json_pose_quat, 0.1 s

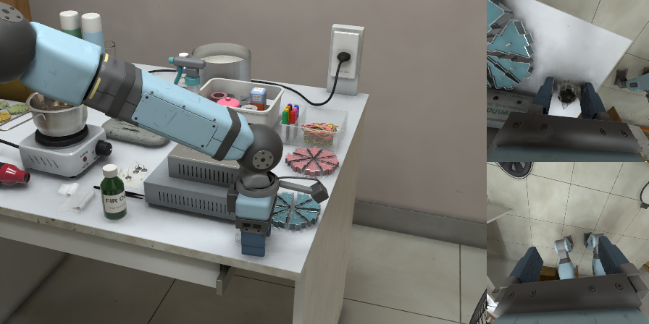R 589 41 231, 0 0 -100, 0 -100 0, 94. L 458 757 13, 0 0 -100, -27 -96 0, 47. Camera 373 -44 628, 7 86 -50, 100 -7 0
{"right": {"position": [0.589, 0.041, 0.231], "rotation": [0.000, 1.000, 0.000, 0.000], "gripper": 0.094}, "left": {"position": [0.458, 0.757, 0.013], "rotation": [0.001, 0.990, -0.138, 0.000], "gripper": 0.047}}

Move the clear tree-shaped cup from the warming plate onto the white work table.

{"right": {"position": [0.589, 0.040, 0.231]}, "left": {"position": [0.458, 0.757, 0.015]}}
